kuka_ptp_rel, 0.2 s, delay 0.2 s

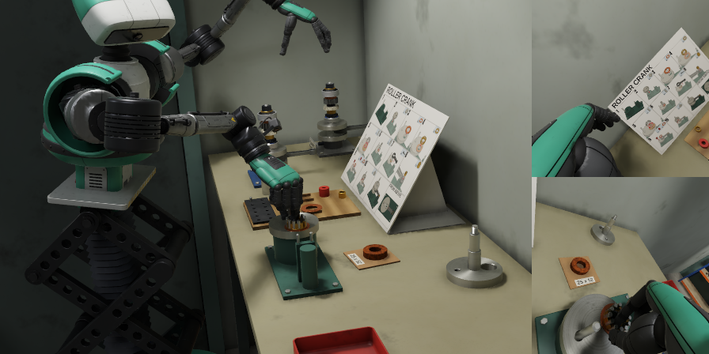R joints 112 60 -115 132 50 -88 110, 451 -219 115, 2 -2 -100, 83 -56 3, 0, tips 15 37 125, 16 57 126, 7 44 68, -10 41 60, -22 40 54. L joints 106 71 -59 111 82 -95 38, 480 294 384, 0 -1 -100, -100 1 0, 96, tips 15 12 123, 21 -106 124, 4 -106 125, -13 -107 122, -28 -104 102. Torso joints 224. Base. Camera 581 -1564 660, -12 94 -32, 99 10 -8

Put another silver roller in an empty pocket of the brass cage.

R: GRIP(5.4)
R: SET_thumb({thumb_x 0.0, thumb_y -3.0, thumb_z -0.2})
R: SET_index({index_x -0.9, index_y 2.8, index_z -0.3})
R: SET_middle({middle_x 0.0, middle_y 0.1, middle_z 2.5})
R: SET_ring({ring_x 0.1, ring_y 0.0, ring_z 2.6})
R: SET_little({little_x 0.5, little_y -1.1, little_z 2.6})
